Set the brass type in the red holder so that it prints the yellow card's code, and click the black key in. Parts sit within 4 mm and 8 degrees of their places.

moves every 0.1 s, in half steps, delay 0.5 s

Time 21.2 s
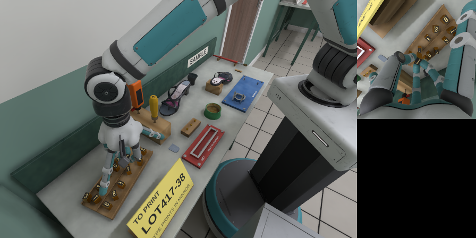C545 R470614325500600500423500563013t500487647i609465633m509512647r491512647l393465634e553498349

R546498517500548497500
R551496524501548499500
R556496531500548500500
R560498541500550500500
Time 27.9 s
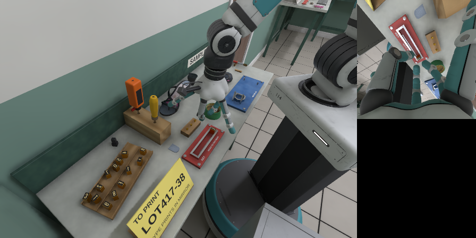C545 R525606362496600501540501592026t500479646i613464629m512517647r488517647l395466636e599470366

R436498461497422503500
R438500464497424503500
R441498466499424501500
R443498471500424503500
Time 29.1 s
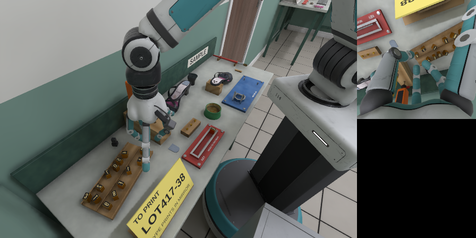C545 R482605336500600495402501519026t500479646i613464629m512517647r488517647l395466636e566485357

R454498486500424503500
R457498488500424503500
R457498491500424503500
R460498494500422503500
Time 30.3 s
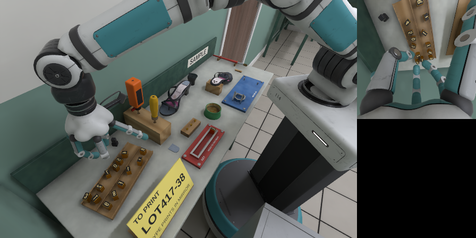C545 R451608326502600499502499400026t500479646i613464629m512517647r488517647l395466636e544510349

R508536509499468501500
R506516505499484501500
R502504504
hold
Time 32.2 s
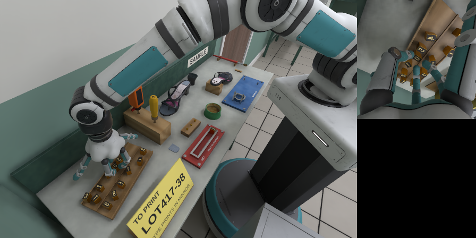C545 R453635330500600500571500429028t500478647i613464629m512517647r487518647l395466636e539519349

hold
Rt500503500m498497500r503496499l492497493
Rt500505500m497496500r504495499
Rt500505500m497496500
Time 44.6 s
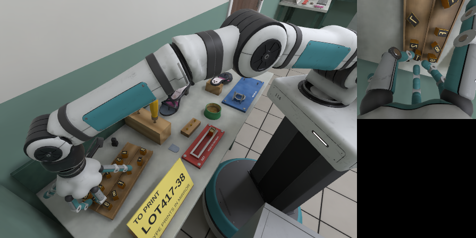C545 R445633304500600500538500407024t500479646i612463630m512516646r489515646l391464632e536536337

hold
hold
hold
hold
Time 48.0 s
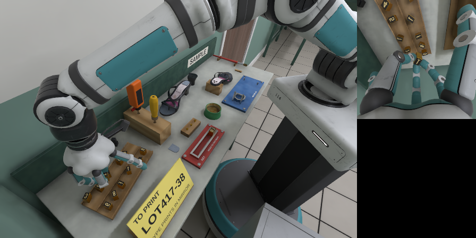C545 R456615311499600500482500402013t500486647i604466636m509512647r491512646l395466636e545512342

R560498541500588500500
R560498541500588500500
R560496541500588500500
R560498541500588500500
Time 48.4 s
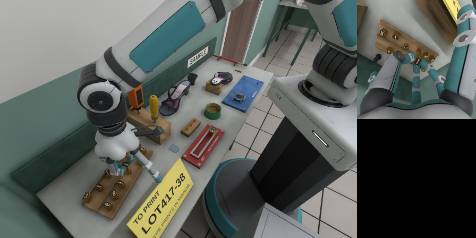C545 R469614320500600500424500435013t500486647i604466636m509512647r491512646l395466636e553499346

R560498541499590499500
R560498541500590497500
R560498541501588499500
R560498541500588500500
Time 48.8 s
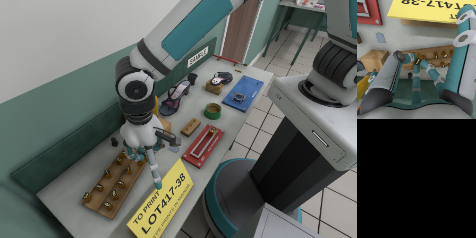C545 R483614329500600500400500497013t500486647i604466636m509512647r491512646l396466636e561490351

R560496541500588500500
R560498541500588500500
R562498539501588499500
R560500541501588499500
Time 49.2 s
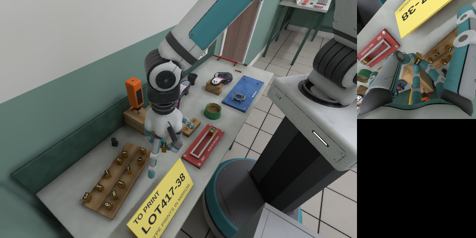C545 R496614337500600500421500562013t500486647i604466636m509512647r491512646l395466636e569483355

R560506541500588500500m497497498r502500499
R560516541500588500500
R559538539500586500500
R556560537500584500500
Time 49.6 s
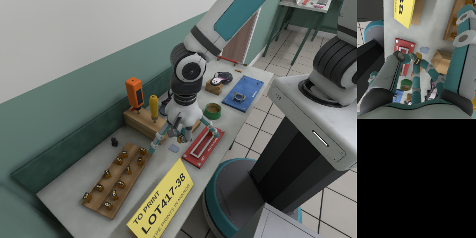C545 R509614346500600500478500597013t500486647i604466636m509512647r491512646l396466636e578478359

R546568530501570499500
R535564524501554499500
R521540513500532500500
R510516507500514500500
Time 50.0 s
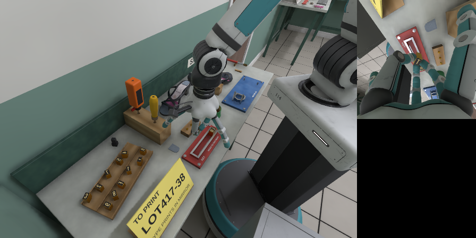C545 R523616355500600500544500590013t500486647i604466636m509512647r491512646l396466636e586474363

R503502503501506501500
R501500501
hold
hold
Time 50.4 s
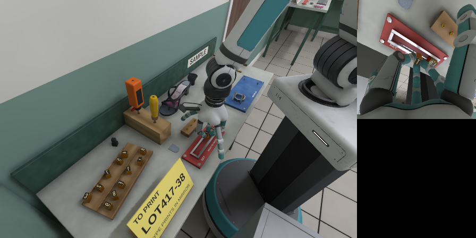C545 R533630361501600500584500554013t500486647i604466636m509512647r491512646l396466636e579477364

hold
hold
hold
hold
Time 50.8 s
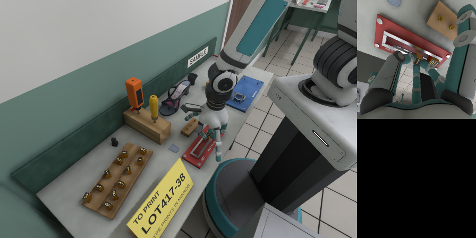C545 R534633362500600500588500547013t500486647i604466636m509512647r491512646l396466636e577478364

R501500501
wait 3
R501498501500502503500
R500498500500504506500
R499500501502504507500
R500502503503502505500
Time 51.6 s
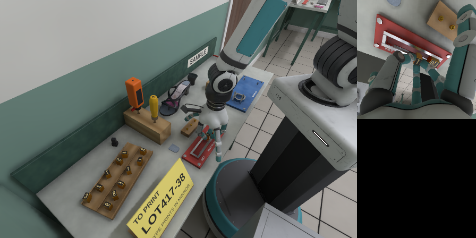C545 R534633362500600500588500548013t500486647i604466636m509512647r491512646l396466636e577478364

R501504501
R501508501
R501510501
R501512501
R501510501
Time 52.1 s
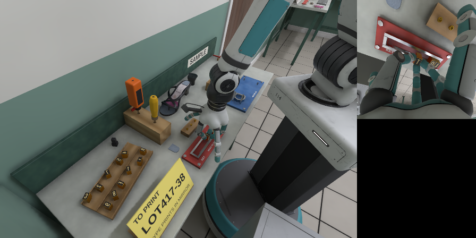C545 R533633362497600501589502546013t500486647i604466636m509512647r491512646l396466636e577478364

R501508501
R501504501
R501502501
hold
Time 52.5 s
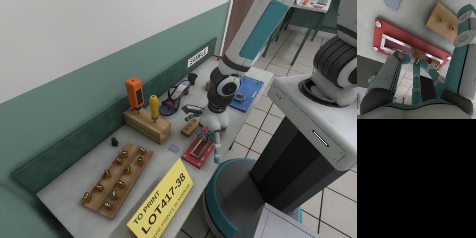C545 R533635362496600502589503545013t500486647i604466636m509512647r491512646l396466636e575479364

hold
hold
Rt500501499m499499499r501500500
Rt500499500m500499500r501500500
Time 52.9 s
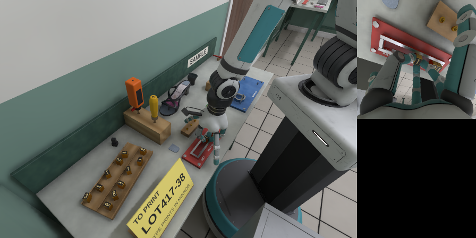C545 R533637362496600502589503545013t500486647i604466636m509512647r491512646l396466636e573480363

Rm500501500r500501500
Rt500499500m500501500r499501500
Rt500499500m501501500
Rt500499500m501501500r499502500
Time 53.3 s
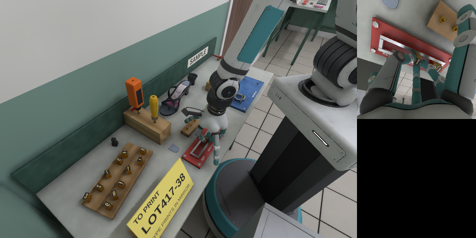C545 R533638362496600502589503545013t500486647i604466636m509512647r491512646l396466636e573480363

Rt500495500m503504500r497504500l499500500
Rt500494500i504499497r497504500l496499497
Ri506498495l494498495
Rl494498495
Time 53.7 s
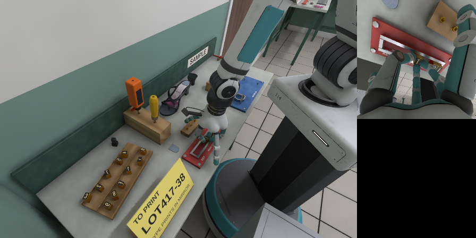C545 R533637362496600502589503545016t500485647i604466636m509513647r491513646l396466636e573480363

Ri505498497
Rl497499498
R501496501i502499498
R501488501i501500499
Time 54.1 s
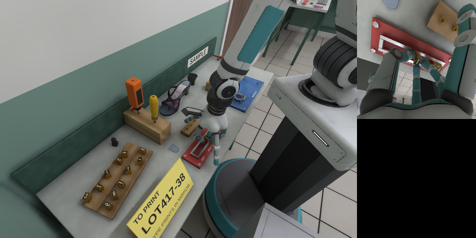C545 R533637362496600502589503545024t500480647i606466635m512516647r488516646l393465634e573480363

R501480501i501500499
R503472503501496501500
R502474504501486501500l498500498
R502486504500470500500
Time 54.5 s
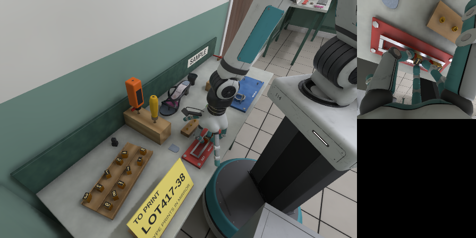C545 R533637362496600502589503545027t500478647i611464630m512517647r488517646l387463629e573480363

R502494504500450500500l498499498
R500498503500432500500l497499497
R500500503500420500500
R500500503503416500500l499500499
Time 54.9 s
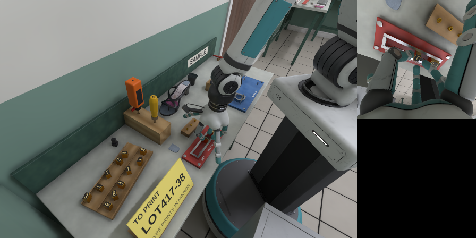C545 R533633362495600503588503548027t500478647i612464629m512517647r488517646l389464631e577478364

R503498503503414500500l499500499
R501498501501412499500
R501498501501412499500l498499498
R501500501501412499500
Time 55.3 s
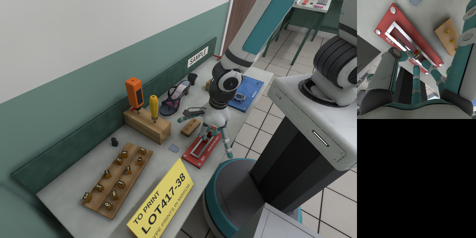C545 R533632362495600501560503580027t500478647i612464629m512517647r488517646l388464630e580477364

R501500501503412500500
R500498503503414500500
R501498501503414497500
R501498501503414497500
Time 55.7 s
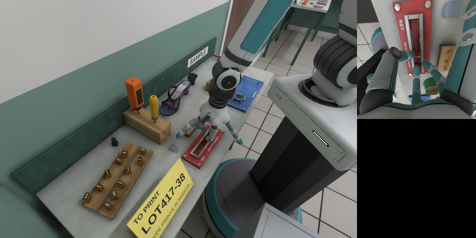C545 R533632362495600499497501600027t500478647i612464629m512517647r488517646l389464631e579477365

R500500500503424497500
R500500500503438497500
R501498501501456499500
R500498503500476500500
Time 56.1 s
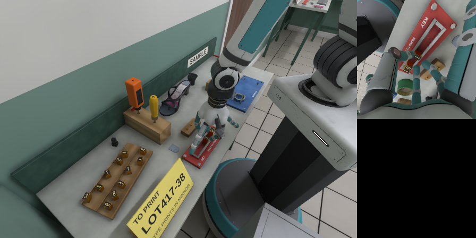C545 R533632362497600498436499576027t500478647i612464629m512517647r488517646l387463629e579477365

R501498501500490500500
hold
hold
hold
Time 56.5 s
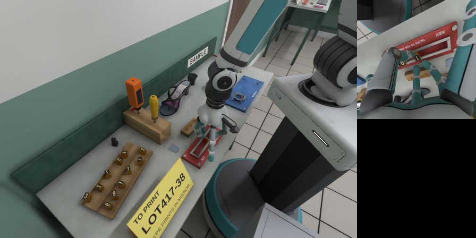C545 R533632362500600500405500532027t500478647i612464629m512517647r488517646l387463629e578478365

R499500501
R499504501
R497512500
R499518499
R500520500
R501518501
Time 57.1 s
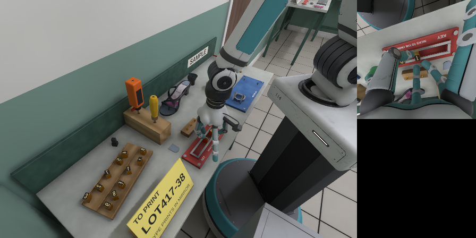C545 R533632362500600500403500525027t500478647i612464629m512517647r488517646l387463629e578478365

R503512503
R501506501
hold
hold
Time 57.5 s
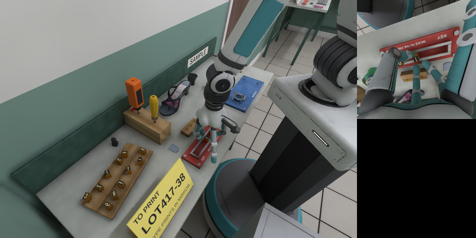C545 R533634362500600500403500525027t500478647i612464629m512517647r488517646l387463629e575479364

Rm501501500
hold
Rt500502500m499499500r501499500
Rt500505500m497496500r502496500
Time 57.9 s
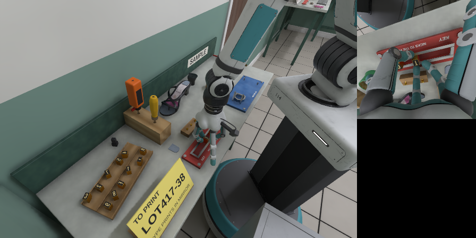C545 R533638362500600500403500525027t500478647i612464629m512517647r488517646l387463629e572481364

Rt500505500
Rt500505500m497496500r503496500
Rt500505500m497496500r501500500
Rt500500499m497496500
Rt500499499m497495499
Rt500504498i500500501m499498498r502496498l501500501
R503498503i498501502l502501502
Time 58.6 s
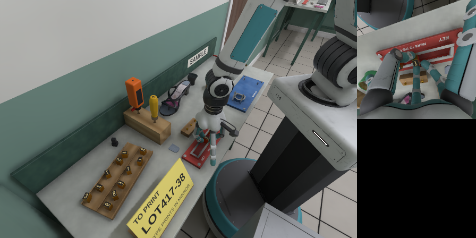C545 R533638362500600500403500525020t500482647i612464629m511515647r489515647l387463629e572481364

R503494503t500506499i496501504m500501500l503501503
R501486501t500504499i494502505l503501503
R500474503i494502505m499500500l503501503
R503464505i496501503m499499499
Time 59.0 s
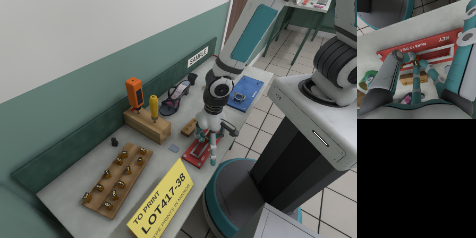C545 R533638362500600500403500525017t500483647i612464629m508511647r489515647l387463629e572481364

R511470515
R517482523
R516498525
R514510520
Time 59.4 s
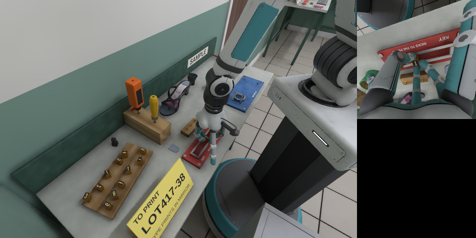C545 R533636362500600500403500525016t500485647i609465632m508511647r490515647l389464631e573480364

R509512511
R503508503
R501504501
hold
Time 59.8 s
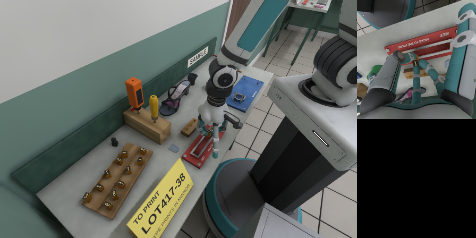C545 R535631365500600500403500525016t500485647i605466635m508511646r490515647l391465633e580477366

Ri499500501
hold
hold
R501498501500498500500
